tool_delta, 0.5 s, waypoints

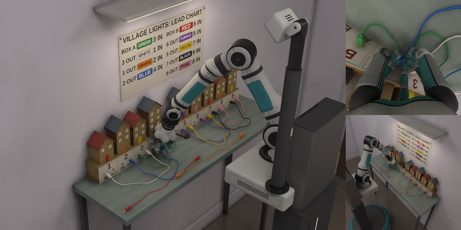R -45 1328 1980, -25 94 23, -84 -10 -53, 15, tips 0 -16 147, 17 -5 147, 10 13 147, -5 13 145, -12 -7 145. Base. Camera 2229, 1 50 86, 100 -1 0

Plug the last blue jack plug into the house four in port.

R492503500498497500506t500499500i495501499m501501500r482479493l499526493 B500500500
